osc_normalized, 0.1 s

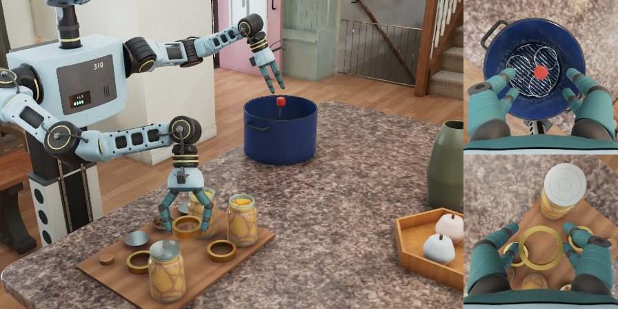R 656 -149 136, 29 -34 -89, -78 -63 -1, 65, tips 19 -41 131, 19 41 131, -19 43 131, -19 -43 131. L 399 561 243, 38 15 -91, 65 -75 15, 75, tips 19 46 131, 19 -46 131, -19 -46 131, -19 46 131. Base. Camera 1426 -877 808, -59 69 -42, 76 64 -2

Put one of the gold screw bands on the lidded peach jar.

[-0.019, -0.041, 0.033, 0.005, 0.002, 0.099, -0.18, 0.000, 0.000, 0.000, 0.000, 0.000, 0.000, 0.000, -0.008, 0.000, 0.000, 0.007, 0.000, -0.002, -0.002, 0.007, -0.087, -0.027, 0.262, -0.35, 0.000, 0.000, 0.000, 0.000, 0.000, 0.000, 0.000, 0.000, 0.000, 0.000, 0.000, 0.000, 0.000, 0.000, 0.000]
